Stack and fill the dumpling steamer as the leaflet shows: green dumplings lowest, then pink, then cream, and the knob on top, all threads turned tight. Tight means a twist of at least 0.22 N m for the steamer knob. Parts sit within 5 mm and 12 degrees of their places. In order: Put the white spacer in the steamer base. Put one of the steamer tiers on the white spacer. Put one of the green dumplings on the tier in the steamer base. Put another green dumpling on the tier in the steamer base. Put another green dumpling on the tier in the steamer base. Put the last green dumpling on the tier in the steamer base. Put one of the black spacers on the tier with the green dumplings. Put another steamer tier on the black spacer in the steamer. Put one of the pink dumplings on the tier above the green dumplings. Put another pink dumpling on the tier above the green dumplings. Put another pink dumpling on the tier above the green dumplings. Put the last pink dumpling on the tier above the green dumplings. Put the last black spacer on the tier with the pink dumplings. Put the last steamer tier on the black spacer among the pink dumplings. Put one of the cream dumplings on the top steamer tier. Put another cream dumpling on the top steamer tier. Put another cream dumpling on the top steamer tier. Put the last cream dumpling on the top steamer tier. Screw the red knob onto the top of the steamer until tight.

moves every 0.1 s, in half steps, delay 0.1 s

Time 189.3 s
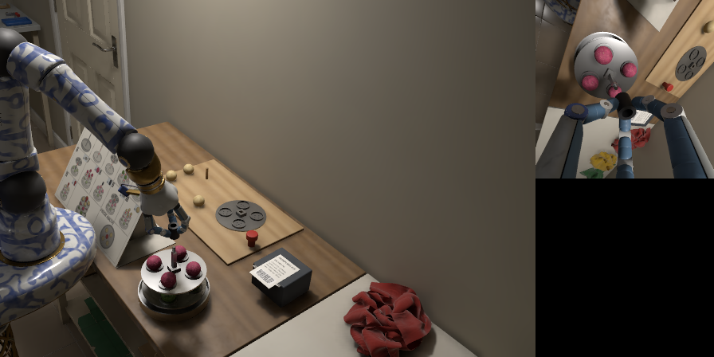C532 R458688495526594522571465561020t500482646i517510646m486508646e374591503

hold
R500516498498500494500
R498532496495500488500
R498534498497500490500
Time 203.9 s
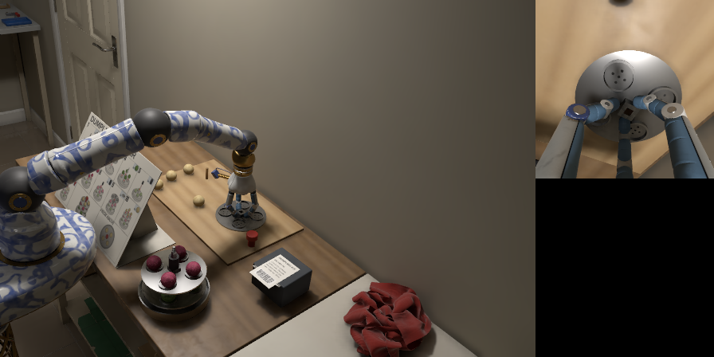C532 R497737583500600500577500564025t500484647i520511647m481511647e439643535

Rt500505500
Rt500505500i499500500
Rt500501499i498499499m503498499
R500500500t500508495i487493494m514492493
Rt500515490i477487487m523487486
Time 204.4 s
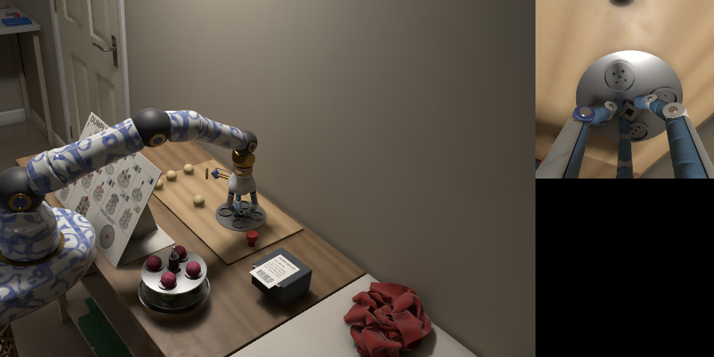C532 R497737583500600500577500564022t500488647i520511647m481511647e439643535

Rt500519488i473485483m527485482
Ri474487484m526487484
R500486498t500516491i474489485
R498468496m526490485
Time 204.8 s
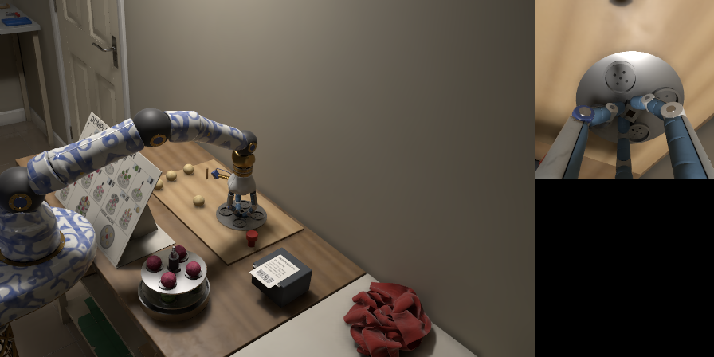C532 R497737583500600500577500564015t500492644i518507645m483507645e439643535

R493448481
R489430461
R483426438t500513492i473490484m527490484
R480432424
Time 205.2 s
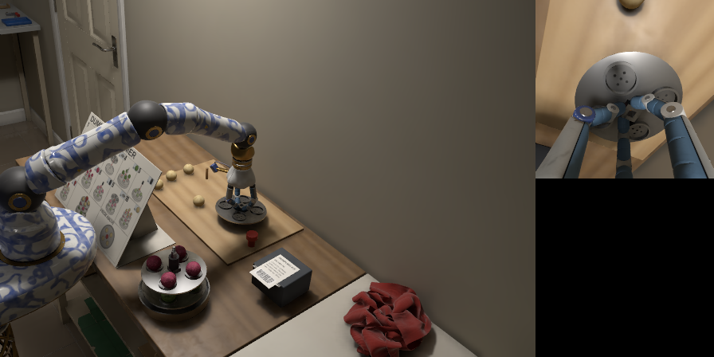C532 R496728579500600500577500564014t500493644i518508645m483508645e437635531

R477444416
R475450410
R473454406i472491484
R473456406
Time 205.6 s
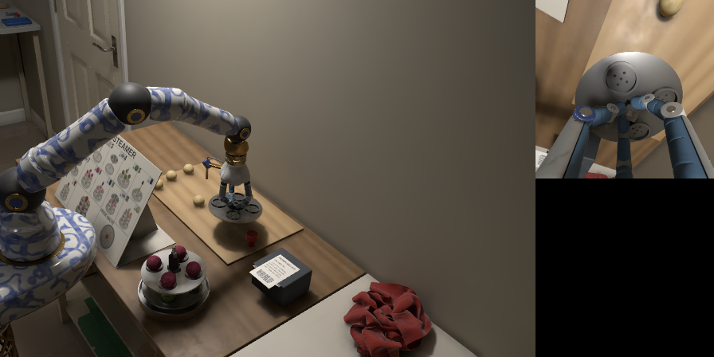C532 R490714559501600500577499564014t500493644i518508645m483508645e427616516

R473456406
R473456406m528491484
R473458406
R473458406
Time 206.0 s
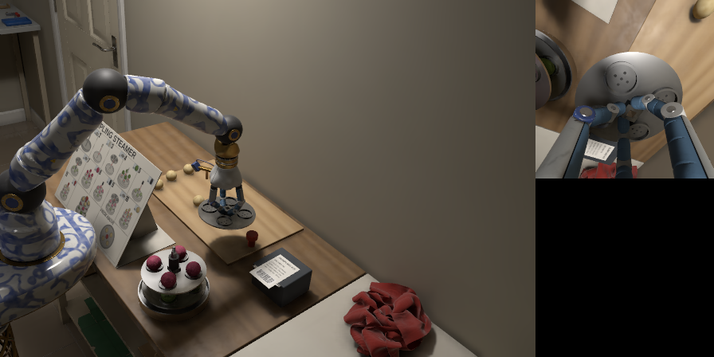C532 R485706542501600500577499564014t500493644i518508645m483508645e420609508

R475458410
R477460414t500512493i471492483m529491483
R480468428
R484478449
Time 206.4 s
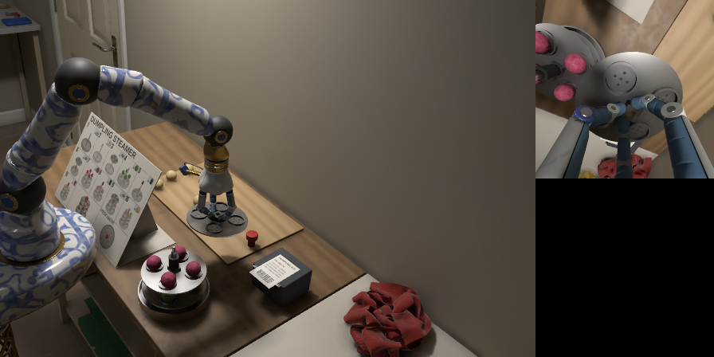C532 R480698523501600500577499564014t500493644i518508645m483508645e409601501

R492488471t500511494i472492484m528492484e489496485
R497494488
hold
hold
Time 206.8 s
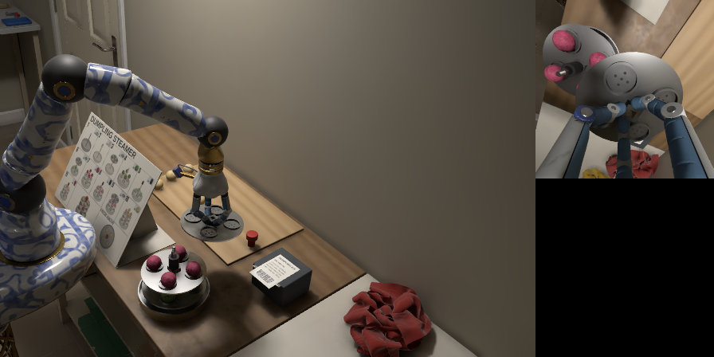C532 R478695515500600500577500564014t500493644i518508645m483508645e405600498

hold
hold
R487498487502500500500t500510494m529492483
R472500472502500498500
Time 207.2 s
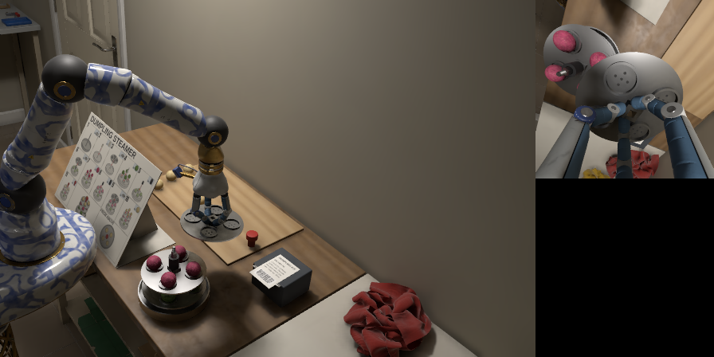C532 R478695515500600500577500564014t500493644i518508645m483508645e405600498

R456500452504500496500
R444500441504500494500t500509494i471493483
R441500439504502494500
R442500441504502496500t500509495
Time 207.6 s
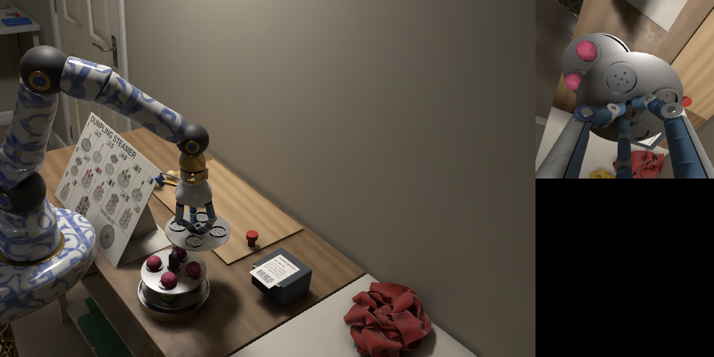C532 R466695503504600503577495564014t500493644i518508645m483508645e392594497

R452502450502500498500m529493483
R461506459502500498500t500508495
R472508470
R479506480t500508495
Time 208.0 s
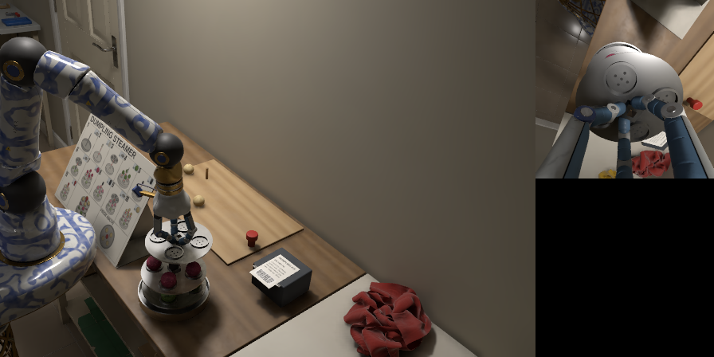C532 R458696495506600505577492563014t500493644i518508645m483508645e385593498

R489504489t500508496
Ri470494483
hold
Rt500507496
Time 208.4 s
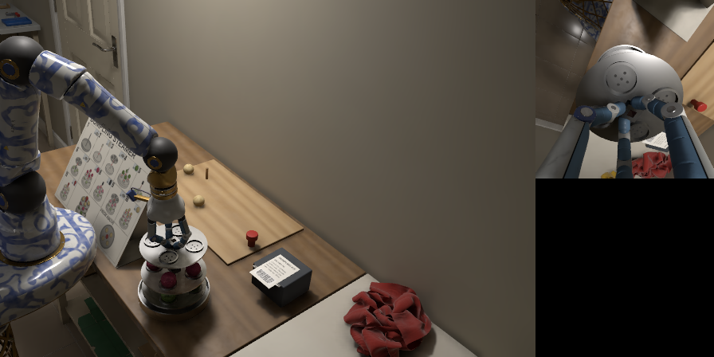C532 R456697493506600505577492563014t500493644i518509645m483508645e384592498

Rm530493483
R500502502500496500500
R500506502498494500500
R500508500m530494483
R500510500
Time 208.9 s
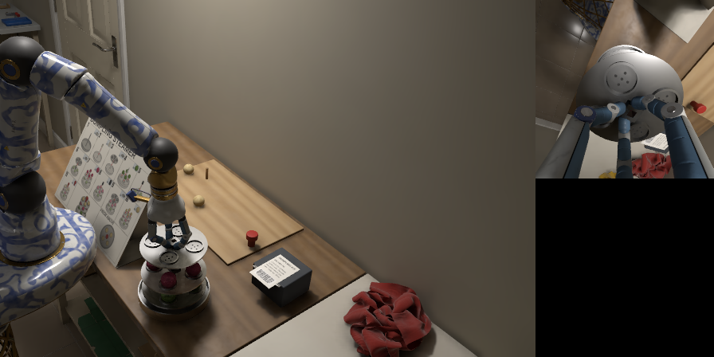C532 R456698493506600505576492565014t500493644i518509645m483509646e384592498

R500510500t500506497
R500508500
R500508500
R500508500
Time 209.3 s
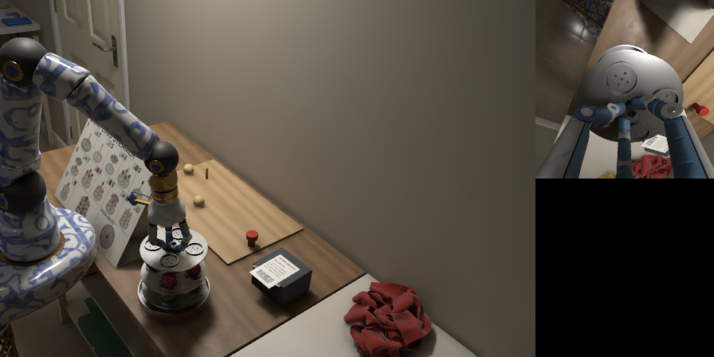C532 R457700493506600504575493565014t500493644i518509645m483509646e385593497

R500510500m530494482
R500510500i469494482
R500508500t500505497
R500508500
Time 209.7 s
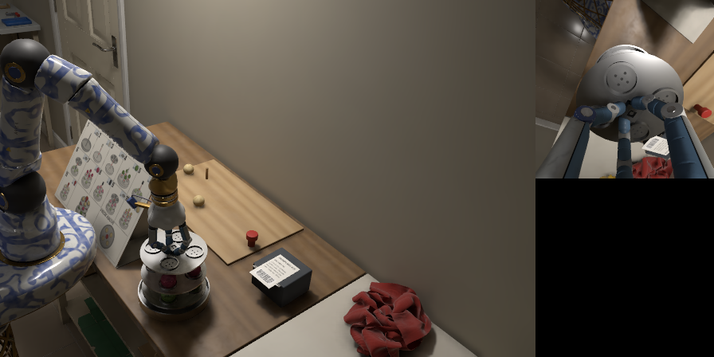C532 R457703493506600504575493565014t500493644i518509645m483509645e387593496

R500510500m531494482
R500510500
R500508500
R500508500
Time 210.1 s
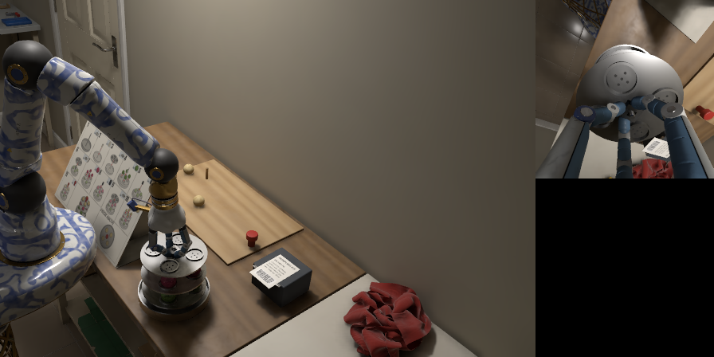C532 R457705493506600504575493565015t500493644i518509645m483509645e388593496

R500510498
R500508498
R500498500
hold
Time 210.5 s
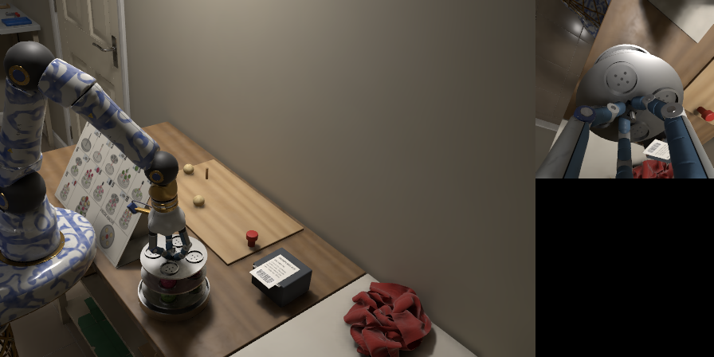C532 R457706493506600504575493565014t500493644i518509645m483509645e389594495

hold
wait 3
R500500500t500504498i475493486m525493486
Rt500501499i490498496m510498496
Rt500499500i500501500m500501500
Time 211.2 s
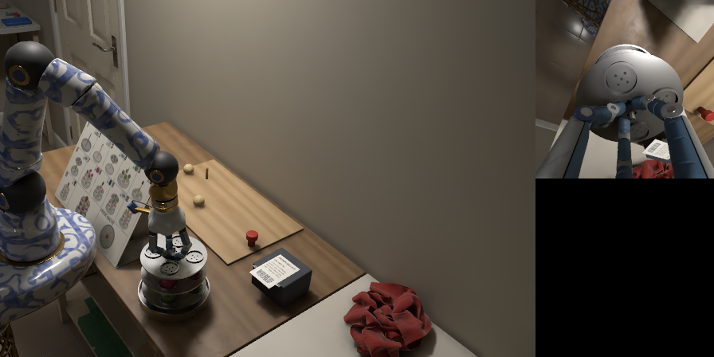C532 R457706493506600504575493565015t500493644i518508645m483508645e389594495

Rt500499500i501501500m499501500
Rt500498500i501501500m499501500
Rt500498500i501501500m499501500
Rt500493500i504503500m496503500
Rt500483501i510508500m490507500
R500500500t500480501i516511500m484511500
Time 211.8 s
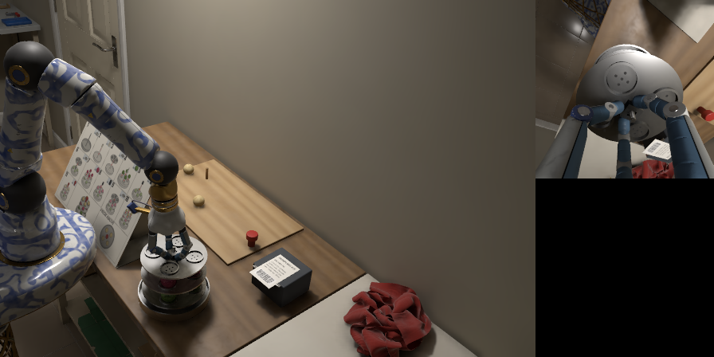C532 R457706493506600504575493565021t500489644i521510646m480510646e389594495

Rt500478502i511508501m489507501
Rt500482502i506504501m495504501
Rt500486502m499501501
Rt500497501i497499501m503499501
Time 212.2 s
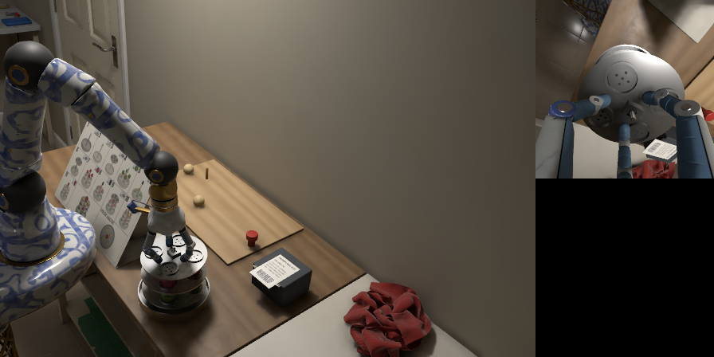C532 R456706493506600504575493565055t500466646i532518646m469517646e389594496

Rt500507499i493497499m507496498
Rt500517496i483491495m518491494
Rt500524492i474485488m526485487
Ri479488491m521489491
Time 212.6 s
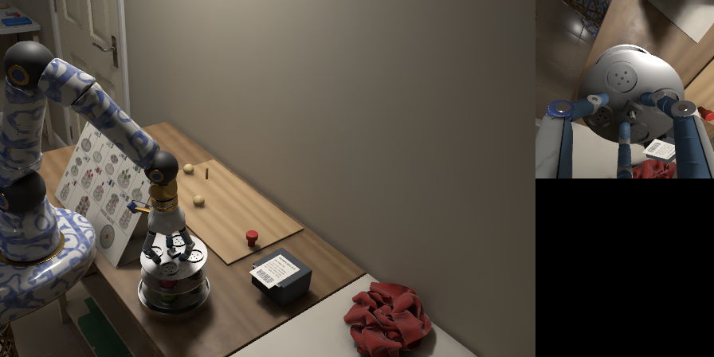C532 R457706493506600504575493565044t500469645i526515645m475514645e389594495

Rt500490504i510506504m488507505
R498498498i513510505m485511506
R498494498t500484506i514512505m483513506
R500492500t500493502i507505502m493506502
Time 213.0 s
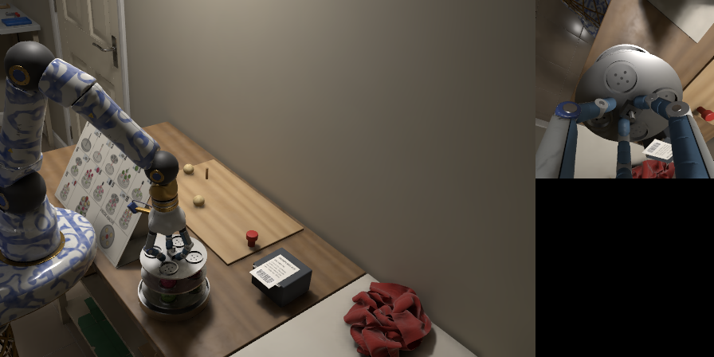C532 R456706493506600504575493565045t500471646i527515646m473515646e389594496

R500486500t500496501i500501500m500501500
R500480500t500498500i498498499m503498499
R500470500t500500499i497498499
R500456502t500501500
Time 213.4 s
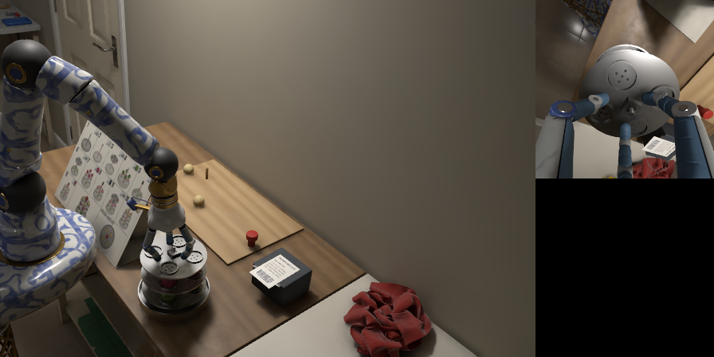C532 R456702493506600504575493565053t500466647i530518647m470518647e386593497

R503436510t500501500i499499500
R506420523500502502500
R514426549502504502500
R522446574502506500500
